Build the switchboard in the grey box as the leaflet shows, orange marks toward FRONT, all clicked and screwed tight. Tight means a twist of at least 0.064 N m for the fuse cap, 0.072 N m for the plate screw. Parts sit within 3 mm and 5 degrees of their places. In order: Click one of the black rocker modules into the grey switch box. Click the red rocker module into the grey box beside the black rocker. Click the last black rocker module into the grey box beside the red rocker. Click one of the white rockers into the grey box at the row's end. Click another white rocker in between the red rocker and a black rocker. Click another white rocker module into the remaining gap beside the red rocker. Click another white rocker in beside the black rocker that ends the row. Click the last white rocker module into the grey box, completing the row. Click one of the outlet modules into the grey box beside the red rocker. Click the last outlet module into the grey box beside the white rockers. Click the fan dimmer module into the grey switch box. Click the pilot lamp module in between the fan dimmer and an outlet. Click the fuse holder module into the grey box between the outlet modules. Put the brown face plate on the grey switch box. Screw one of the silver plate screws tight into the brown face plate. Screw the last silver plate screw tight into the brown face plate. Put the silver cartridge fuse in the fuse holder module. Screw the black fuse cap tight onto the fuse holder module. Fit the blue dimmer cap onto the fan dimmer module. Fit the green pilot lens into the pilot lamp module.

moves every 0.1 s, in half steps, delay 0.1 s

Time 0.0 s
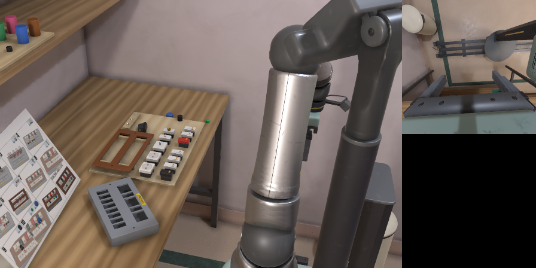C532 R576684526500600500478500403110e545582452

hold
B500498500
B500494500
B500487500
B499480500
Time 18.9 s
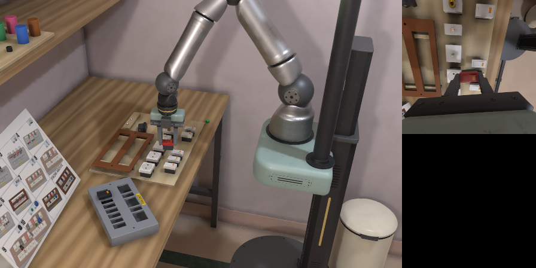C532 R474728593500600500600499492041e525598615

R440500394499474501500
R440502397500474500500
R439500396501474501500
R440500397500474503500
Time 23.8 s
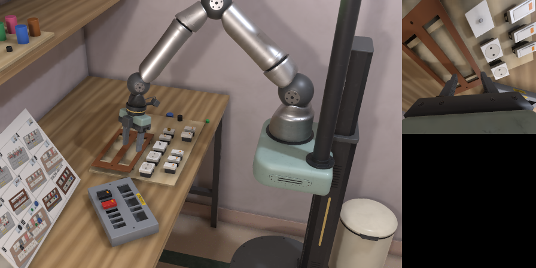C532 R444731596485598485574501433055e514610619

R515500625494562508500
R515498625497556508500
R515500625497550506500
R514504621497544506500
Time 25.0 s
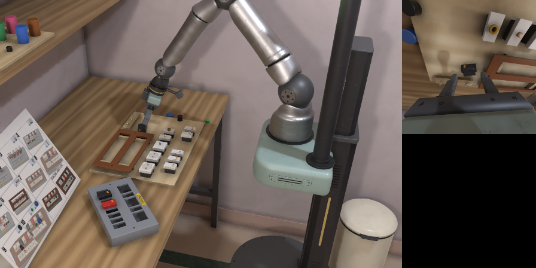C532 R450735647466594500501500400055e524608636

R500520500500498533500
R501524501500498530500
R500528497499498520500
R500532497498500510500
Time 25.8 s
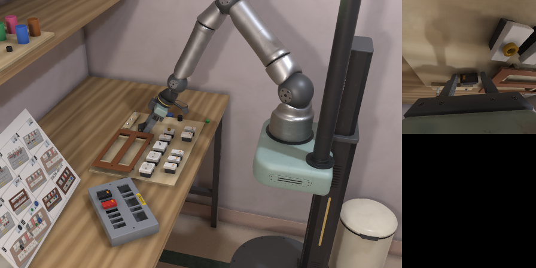C532 R450744647447585499502500400055e527616649

R500500500500500500460
R500500500500500500490
R500498500500500500490
R500490500500500500490
R499474499500502497500
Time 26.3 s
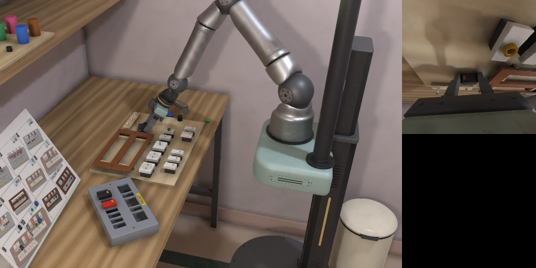C532 R450744647447585499502500400041e527616649

R500452489500508489500
R502436473499516479500
R499442446498520472500
R496456422498524469500e471460363
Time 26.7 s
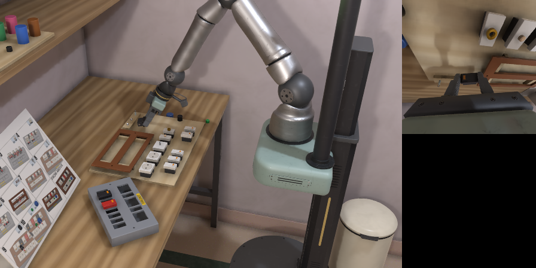C532 R451734644454589502496500400041e527607637

R495472404497526467500
R494486391496526466500
R493498378491528464500
R494502372490530463500
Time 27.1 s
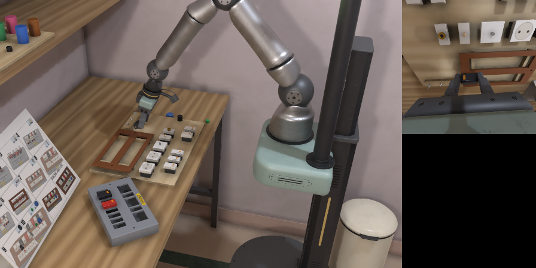C532 R449728624477597505478500403041e520601610

R495500374487530463500
R494500372483532461500
R494500372479532462500
R494500370477532464500
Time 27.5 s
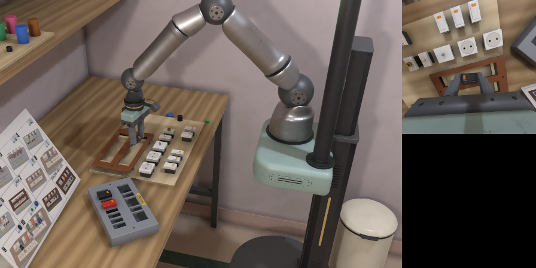C532 R448727599502600499458500409041e512608596

R492498368476532465500
R491498369474532469500
R491498369473530471500
R490496368470530473500
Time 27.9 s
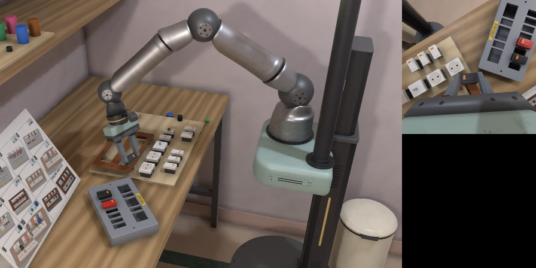C532 R446727567528593476434501425041e503620590

R485496369471528478500
R484496371474526481500
R485500372477524484500
R485504378476522486500
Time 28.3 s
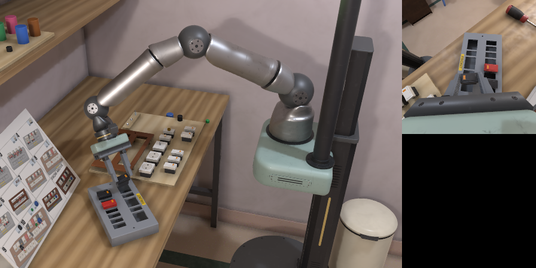C532 R444726538537579452420501440041e496632586

R486508399479520489500
R489516432481518491500
R493514463483514494500
R495508488
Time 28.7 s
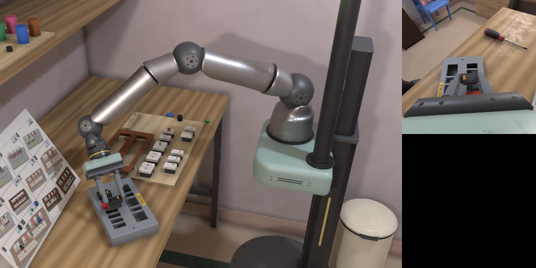C532 R441728515536567435412501452041e492642581

R499502499
hold
hold
R500510500
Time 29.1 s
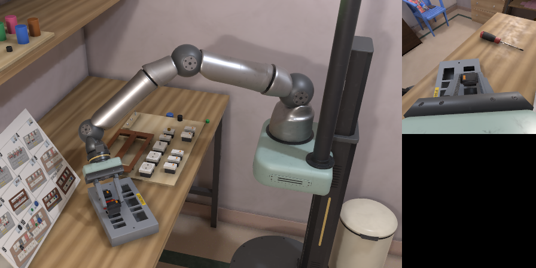C532 R441729514535564432411500454041e492644582

R500520500
R500520500
R500514500
R500514500
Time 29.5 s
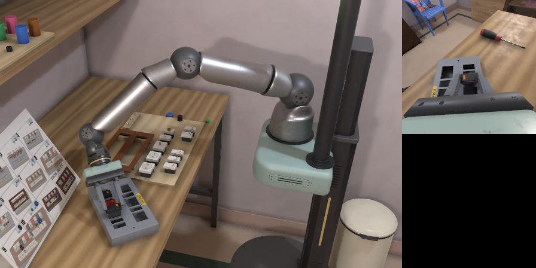C532 R441732514535564432411500454041e491646582

R500518500
R500522500
R500524500
R501524499
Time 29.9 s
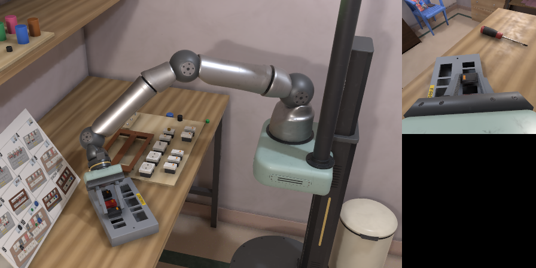C532 R441736514535564431411500454041e490648582

R503526497
hold
R503516497
hold
hold
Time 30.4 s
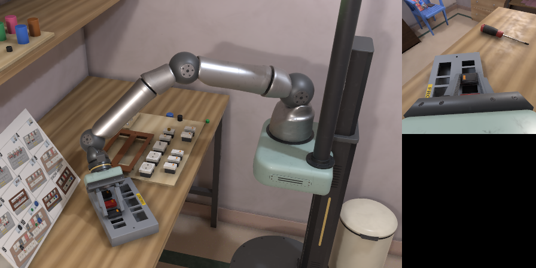C532 R441737514535564431411499454041e490650582

R501508499
R500504500500500500510
R500502500
hold
hold
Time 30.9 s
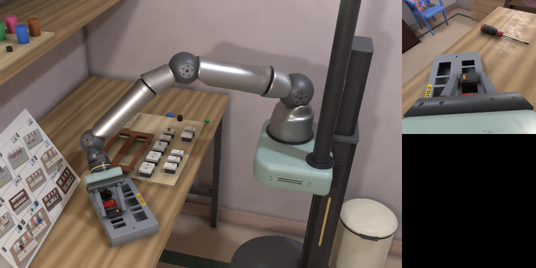C532 R441738513535563431411500454051e490650582

R500496500
R500482500
R501468504504502502500
R510462523514512506500
R524466546525522509500
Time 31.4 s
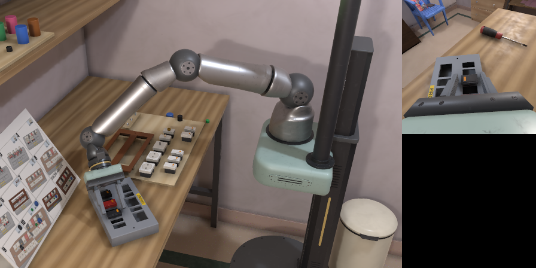C532 R441735514535564431411500455051e491646582

R540478572531526513500
R552490591532526511504
R556498601534528510500
R557504603537530507500
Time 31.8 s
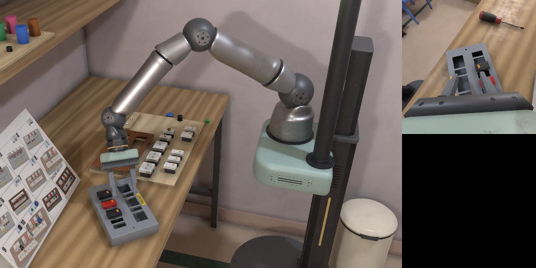C532 R449729528516580442404500472051e502621586

R558506601539532504500
R560504603542532502500
R561504604538530500500
R561504601534526498500
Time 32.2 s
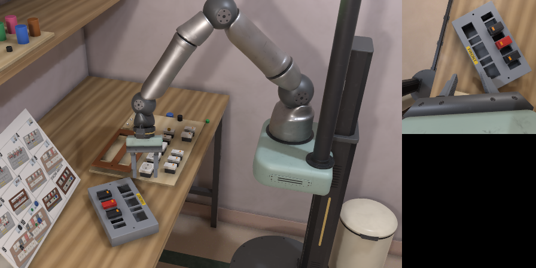C532 R460730548502592462400500493055e517604583

R558508599533524497500
R553512587531524496500
R539518565528522495500
R524520541524518494500
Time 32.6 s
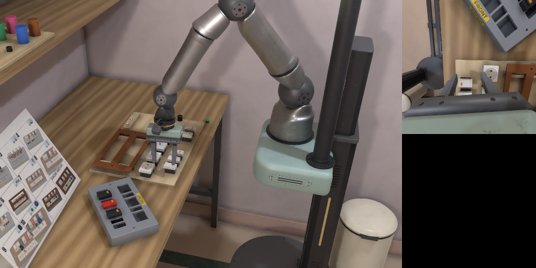C532 R473731570498599486401500514055e526598579

R511514520514510495500
hold
hold
hold
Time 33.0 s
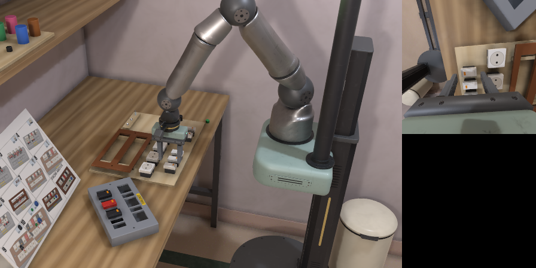C532 R478734578500600500403500525055e527599573

hold
hold
R501514499
R501528499
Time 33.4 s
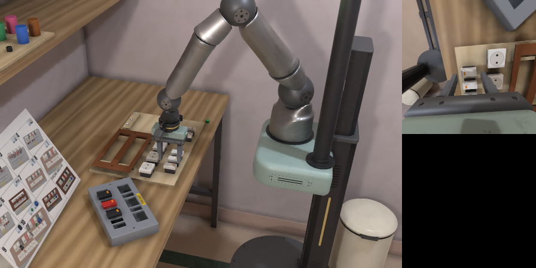C532 R478734578500600500403500524055e527599572

R500532500501500501500
R500528500
R501516499
R500506500500500500460
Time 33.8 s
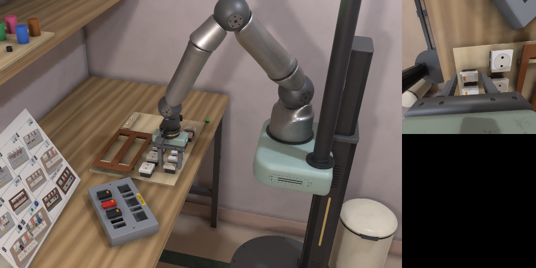C532 R478741578500600501403500524055e523603572

R500500500500500500460
R500500500500500500460
R500500500500500500490
R500498500500500500490
R500488500500500500490
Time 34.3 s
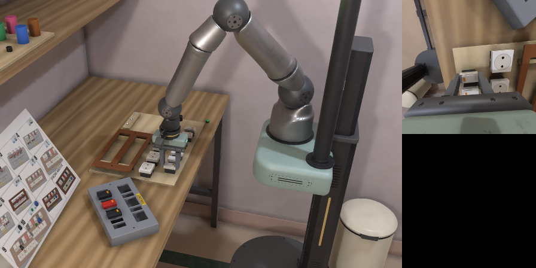C532 R478741578500600501403499524041e522603572

R497474497500498500500
R482456487500486500500
R461446473500474500500
R435456454500468500500
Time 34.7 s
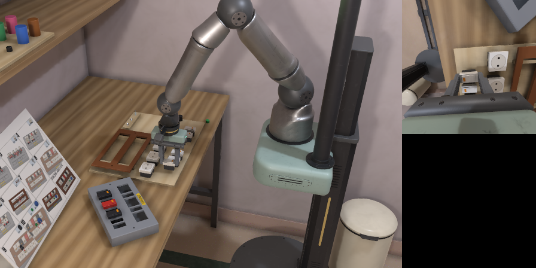C532 R477735577499600500402499520041e526600571

R413472439500466500500
R402488430499464499500
R400496427500462500500
R398502428500464500500
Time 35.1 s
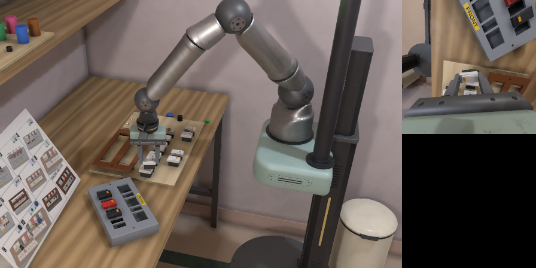C532 R459728564500600500400500494041e522605567

R401502428499468501500
R405506433499470501500
R412510437499472501500
R432516454499476501500
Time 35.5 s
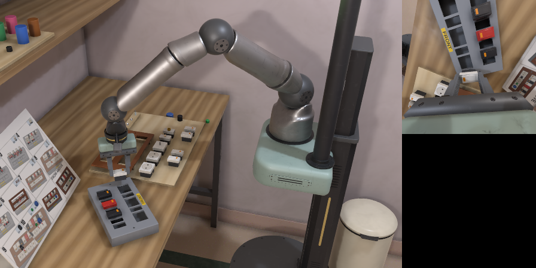C532 R437728549500600500405500469041e511619562

R459520470499480501500
R479514486499488501500
hold
hold
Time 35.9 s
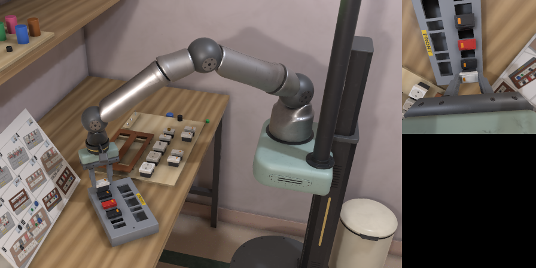C532 R427732541500600500411500455041e504630561

hold
R501506499503500500500
R500510497504500502500
R500512497
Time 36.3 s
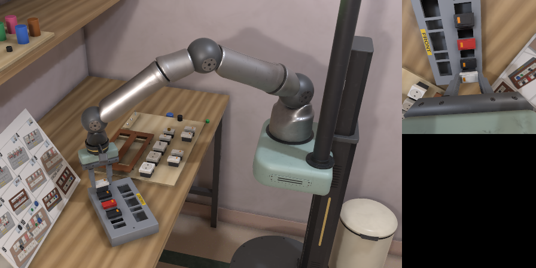C532 R427732541500600500411500455041e504631560

R500512500
R500516500
R500518500
R500520500
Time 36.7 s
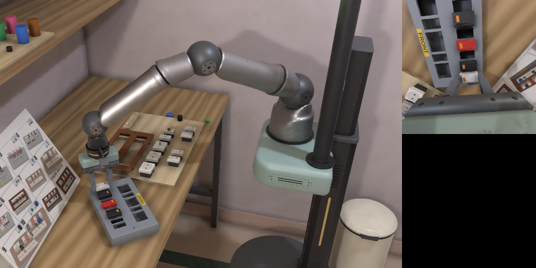C532 R427735541499600501411500455041e504632559

R500524500
R500530500
R500530500
R500528500
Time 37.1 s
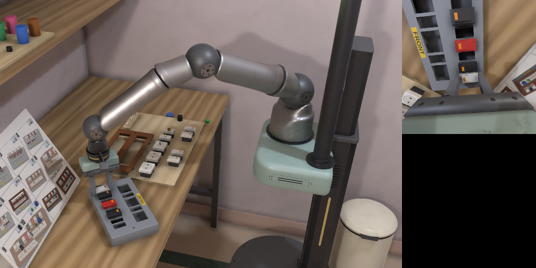C532 R427738541499600501411500455041e503634559

hold
hold
R500512500
R501502499500500500510
R501502499500500500509
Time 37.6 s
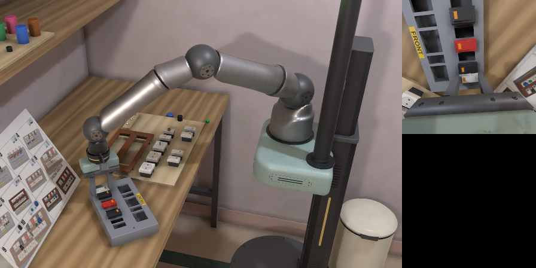C532 R427739541499600501411500455042e502635559

R500500500
hold
R500496500
R500482500
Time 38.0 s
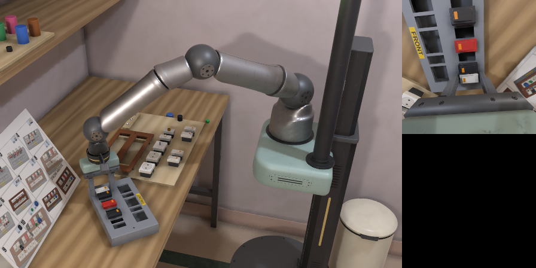C532 R427740541499600501411500455050e503634559

R503466503500502500500
R520462519500512500500
R542466537500522500500
R562476555500526500500
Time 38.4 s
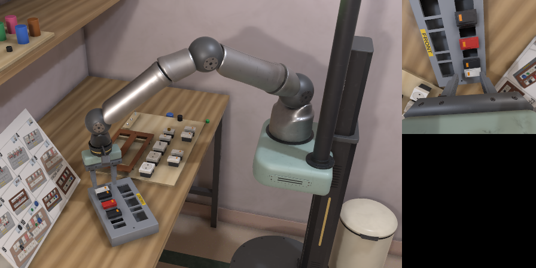C532 R430733544499600501408500460050e505629560

R578488567499526499505
R585494574499528499500
R585496577501530499500
R585500574501532499500
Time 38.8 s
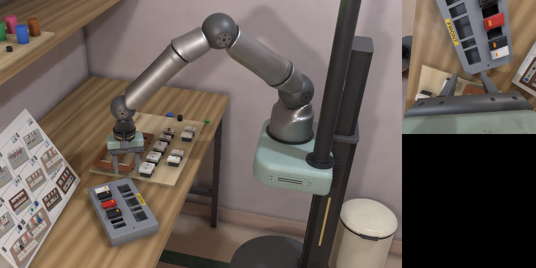C532 R447730559499600500402499481055e514614565

R585502574499534499500
R585500577499530499500
R583502575500526500500
R579506571501524499500
